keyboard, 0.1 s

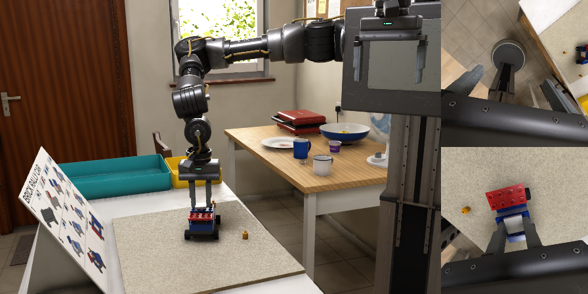R -68 454 1119, 0 100 0, -100 0 6, 31. L 347 96 905, 0 100 0, -82 0 57, 110. Base. Camera 560, -1 25 97, 100 3 0

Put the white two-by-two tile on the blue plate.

R> d1 x30
